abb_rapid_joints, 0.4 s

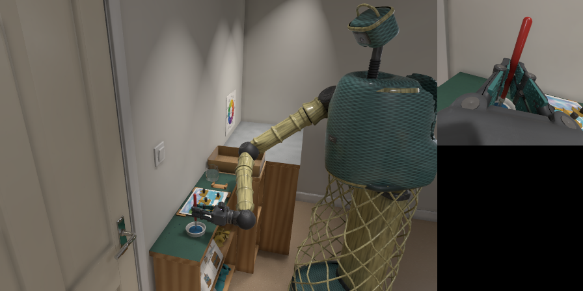R joints 54 17 90 87 -32 104 101, 837 -19 123, 87 -50 1, -50 -87 1, 13. Torso joints 795. Camera 1033 1161 944, -23 -89 -38, -97 24 1
MoveAbsJ [53.6,17.3,89.7,87.1,-32.2,103.6,101.4], vmax, fine, tool0;
g_MoveTo 12.5;
Set_torso [795.5];

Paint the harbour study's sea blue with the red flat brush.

MoveAbsJ [53.4,18.6,89.5,88.7,-32.1,103.7,102.1], vmax, fine, tool0;
g_MoveTo 0.0;
